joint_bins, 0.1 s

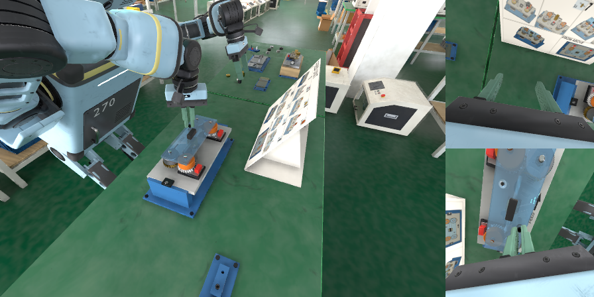R joints 157 11 -114 108 -58 68 142, 408 -8 155, -1 -1 -100, -86 -50 1, 8. L joints 120 68 -67 121 -93 98 53, 478 328 197, 31 0 -95, 1 -100 0, 68. Torso joints 349. Base. Camera 683 -446 533, -25 68 -69, 93 36 2

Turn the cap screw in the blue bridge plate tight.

128 128 128 128 128 128 128 1 128 128 128 128 128 128 128 158 128 128 128 128
